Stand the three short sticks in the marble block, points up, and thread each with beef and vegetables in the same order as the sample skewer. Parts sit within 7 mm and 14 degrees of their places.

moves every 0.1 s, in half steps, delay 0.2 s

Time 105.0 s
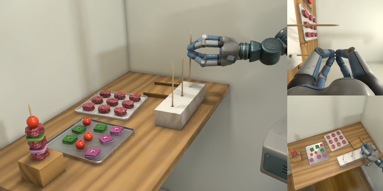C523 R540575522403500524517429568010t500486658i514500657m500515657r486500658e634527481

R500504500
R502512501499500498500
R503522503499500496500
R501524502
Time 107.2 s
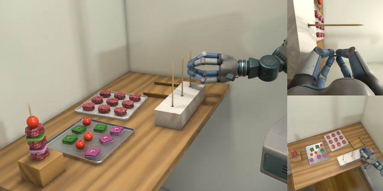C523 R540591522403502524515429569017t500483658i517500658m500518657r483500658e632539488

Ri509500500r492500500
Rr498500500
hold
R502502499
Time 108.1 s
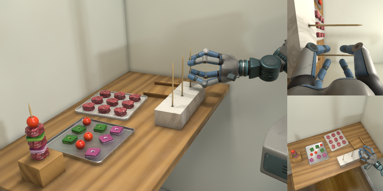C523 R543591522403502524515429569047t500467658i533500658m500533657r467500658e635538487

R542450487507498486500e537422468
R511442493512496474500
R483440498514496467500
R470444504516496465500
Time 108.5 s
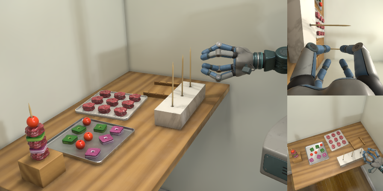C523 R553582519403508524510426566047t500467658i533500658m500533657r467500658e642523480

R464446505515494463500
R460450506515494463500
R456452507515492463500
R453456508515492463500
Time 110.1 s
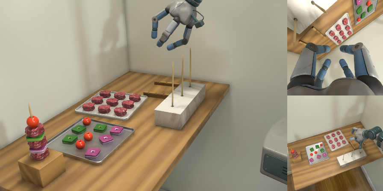C523 R511566524447584512419445521047t500467658i533500658m500533657r467500658e607511483

R448546505504478468500
R450548507502478468500
R454546508500478469500
R454548506500476469500
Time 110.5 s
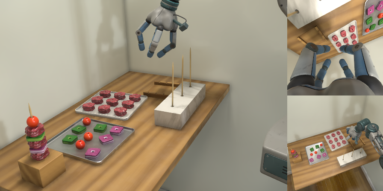C523 R501576525467594508406466505047t500467658i533500658m500533657r467500658e585519491

R456552505498476469500
R458554507496476470500
R464558505497480474500e406572512
R466568503499486482500e424586510
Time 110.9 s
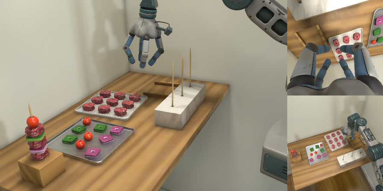C523 R492586526488599502401488488047t500467658i533500658m500533657r467500658e563529496

R474578503499492490500e450594515
R483588505e477602514
R491576504
R496536501
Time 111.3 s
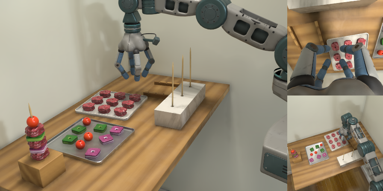C523 R486601527500600500402500478047t500467658i533500658m500533657r467500658e551547498

hold
hold
hold
R500516500500494500500
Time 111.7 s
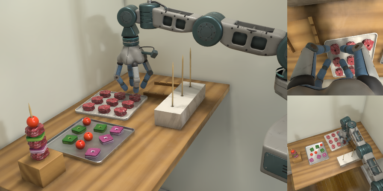C523 R485608527500600500402500479047t500467658i533500658m500533657r467500658e551552499

R500532500500488500500
R501540502500488500500
R501538502
R500532500
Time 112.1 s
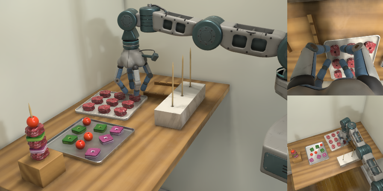C523 R485612527500600500404500473047t500467658i533500658m500533657r467500658e551555499

R499526498
hold
R500506500
R500502500
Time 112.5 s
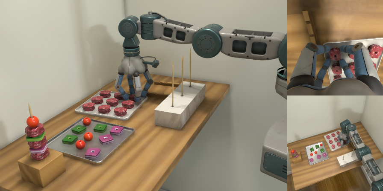C523 R486618527500600500404500472047t500467658i533500658m500533657r467500658e551562499

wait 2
Rt500506500i495500500m500495500r505500500
hold
Rt500506500i495500500m500495500r505500500
Rt500500499i495500500m500501500r505500500
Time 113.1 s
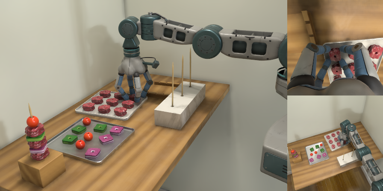C523 R486618527500600500404500472042t500470658i530500658m500531658r470500658e551562499

Rt500503499i498500499m500497499r503500499
Rt500506497i493500497m500492497r507500497
R503480495i494500497
R509442487500502500500t500506498
R518412475500506500500t500505499
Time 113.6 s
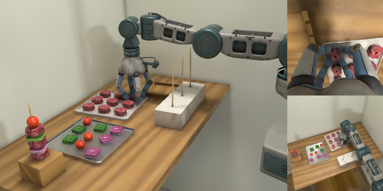C523 R486618527500600500404500472041t500471658i528500658m500531658r472500658e551562500

R527406460500510500500i494500498
R532410450500512500500
R536412447499512498500
R536414447498512499500
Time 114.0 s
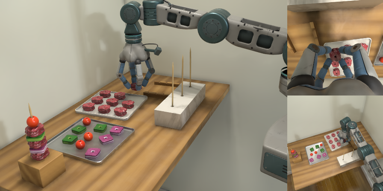C523 R490600521500600501403500477039t500472658i528500657m500530657r472500657e558543495

R535418445498510499500
R537420445500510500500
R537422445499510498500
R537426445499512498500e537420453
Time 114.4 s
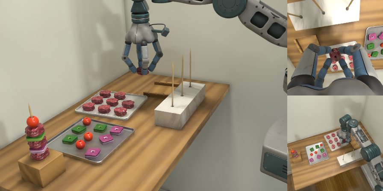C523 R497581509499600500401499485039t500472658i528500657m500530657r472500657e567524487

R536430441499512498500e537434453
R540434438499510498500e538460465
R540436440499510498500
R531454453499508498500
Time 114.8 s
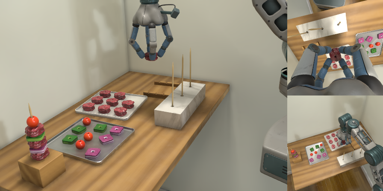C523 R505565497499600500400499493039t500472658i528500657m500530657r472500657e576510479

R514480476
hold
hold
hold
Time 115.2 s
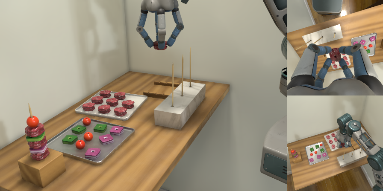C523 R510557489500600500400500497039t500472658i528500657m500530657r472500657e580508476

R515512488
R531524477
R542528470
R538530471
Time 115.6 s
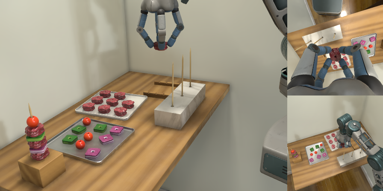C523 R512559488500600500400500497039t500472658i528500657m500530657r472500657e584506475

R526532481
R512534491
R503538497
R499544498
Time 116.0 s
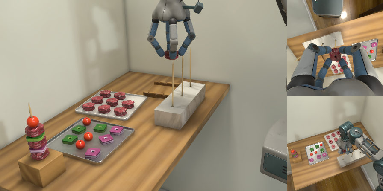C523 R519565483500600500400500497039t500472658i528500657m500530657r472500657e591505473

R498562499
R498582499
R498592499
R498590499
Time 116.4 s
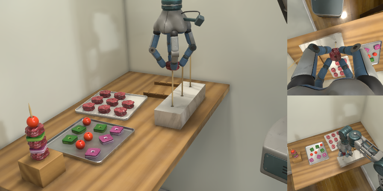C523 R519576482500600500400500497039t500472658i528500657m500530657r472500657e590506474

R498574499
R498554499
R500530500
hold
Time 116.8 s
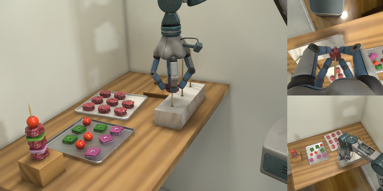C523 R518593482501600500400501497039t500472658i528500657m500530657r472500657e586509474

hold
hold
hold
R500500500t500502499i497500499m500496499r503500499
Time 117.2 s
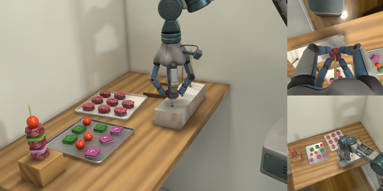C523 R518596482500600500400500497039t500472658i528500657m500530657r472500657e586509474

R500494500t500499500i500500499m500499500r501500500
R500476500t500498500i502500500m500502500r498500500
R500454500t500496500i504500500m500504500r496500500
R498428501
R494410502t500497500m500502500r497500500
